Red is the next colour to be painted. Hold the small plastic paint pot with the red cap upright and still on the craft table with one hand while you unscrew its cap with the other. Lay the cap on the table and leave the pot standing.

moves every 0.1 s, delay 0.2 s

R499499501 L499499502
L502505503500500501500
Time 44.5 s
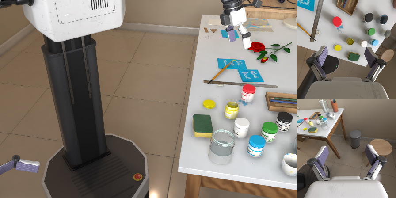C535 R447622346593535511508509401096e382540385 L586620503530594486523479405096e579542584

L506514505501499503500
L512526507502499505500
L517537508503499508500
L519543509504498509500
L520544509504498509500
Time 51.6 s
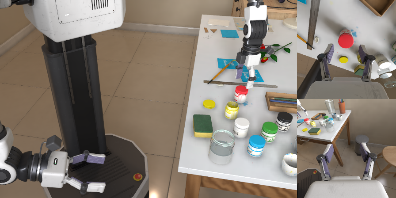C535 R474644375596527512511506401072e412553385 L599663509499600500531500405068e587538544

hold
hold
hold
hold
R499500500 L498499500500499500500
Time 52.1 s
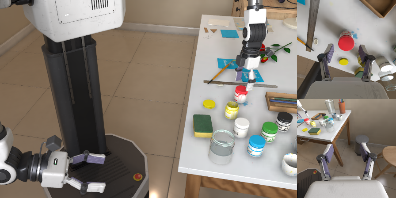C535 R474644375596527512511506401072e412553385 L599665509500600500531500405068e587540542

hold
L498498500
hold
hold
hold
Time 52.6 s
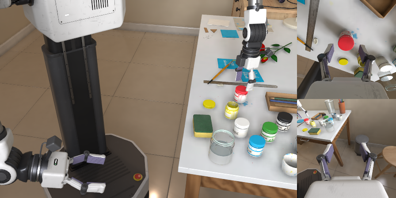C535 R474644375596527512511506401072e412553385 L599665508500600500532500405068e587540542

L498507501
L498514501
L498515501
L498511501
hold
L498501502
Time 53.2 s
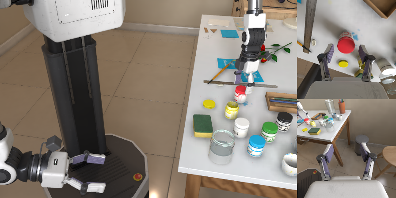C535 R474644375596527512511506401072e412553385 L599669509500600500532500405068e587542537

hold
hold
hold
L498498500500500500460
L498498501500500500460
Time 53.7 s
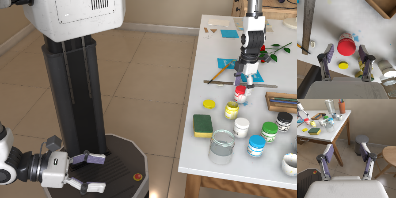C535 R474644375596527512511506401072e412553385 L599671509500600500532500405068e587543536

L498498501500500499460
L498499501500500499460
L498499501500500500490
L499499501500500500490
L499499501500500500490
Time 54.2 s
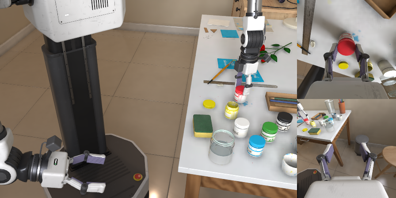C535 R474644375596527512511506401072e412553385 L599671509500600500532500405048e587543536

hold
hold
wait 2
L498488500
L497475500500501500500
L494460496500502500500
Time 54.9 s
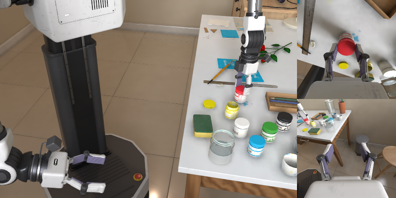C535 R474644375596527512511506401072e412553385 L599671509500600500532500405048e587543536

L489453490500504500500
L481457478500508500500
L473467467501512500500
L468480459501515501500
R499501500 L465489456500516501500
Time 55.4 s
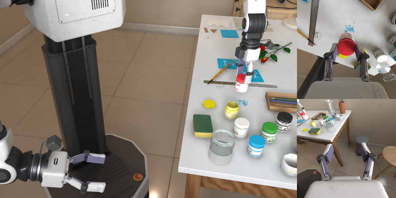C535 R474643376596527512511506401072e412553385 L595653504501600499526499404048e585532545

R503503505 L464494456499516501500
R508506512500500499500 L463495456499517500500
R517513522499500498500 L464495456499517500500
R525520530499499497500 L464496456499517501500
R531524535499499496500 L465496456499516501500
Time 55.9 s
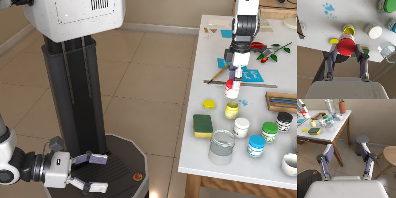C535 R476645377596527512511506401072e415554385 L579647482501600501499501400048e573520511

R532525536499499496500 L465497456498516501500
R532526537499500496500 L465496457498517501500
R532526538499500496500 L465496457499517501500
R533526539499499496500 L465495455499517501500
R532526537499499496500 L465496455499517502500
